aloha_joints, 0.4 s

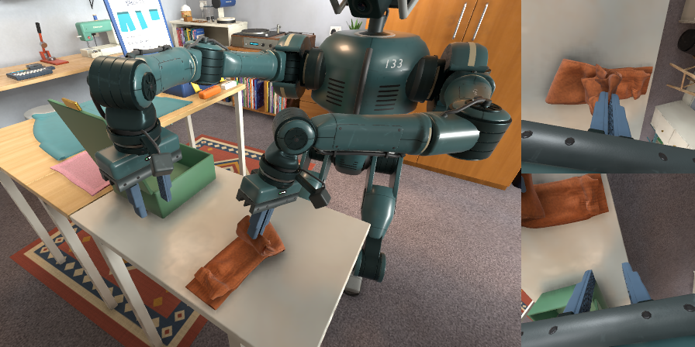R joints 104 24 -98 42 95 -101 -58, 617 -281 173, -2 -10 -99, 97 -24 0, 41. L joints 91 -3 -87 62 -96 76 -51, 545 -119 95, 21 -23 -95, 86 -42 29, 3. Torso joints 256. Base. Camera 873 34 482, -75 -32 -58, -39 92 -1
[1.582, -0.051, -1.511, 1.088, -1.684, 1.323, -0.893, 0.03, 1.809, 0.413, -1.715, 0.736, 1.664, -1.755, -1.019, 0.37, 0.256, 0.000, 0.000, 0.000]

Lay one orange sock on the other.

[1.489, -0.232, -1.522, 0.738, -1.740, 1.143, -0.859, 0.00, 1.809, 0.412, -1.715, 0.733, 1.664, -1.757, -1.021, 0.37, 0.256, 0.000, 0.000, 0.000]
